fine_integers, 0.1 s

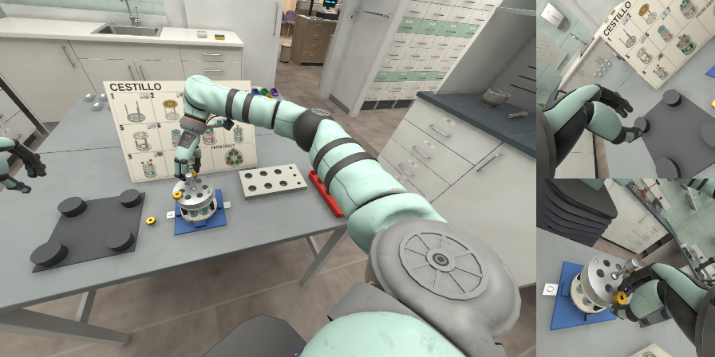R 542 -137 114, 0 1 -100, -50 86 0, 22, tips 13 22 104, 20 57 105, 6 57 105. L 587 135 202, 0 0 -100, -94 34 0, 28, tips 13 -19 105, 20 -59 106, 5 -60 106. Base. Camera 142 -53 495, 52 -47 -71, -60 -79 9
54206,-13726,11440,-8178,30291,87,2204,1261,2207,10435,2006,5665,10544,561,5677,10526,58741,13543,20188,18053,-25662,28,2777,1289,-1897,10459,1969,-5911,10555,529,-5955,10552,0,0,0

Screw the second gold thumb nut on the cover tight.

54218,-13721,11442,-8172,30305,56,1272,1252,2708,10434,2006,5165,10544,561,5177,10526,58754,13555,20171,18052,-25662,23,2777,1305,-1851,10461,1966,-5918,10553,526,-5962,10548,0,2,0
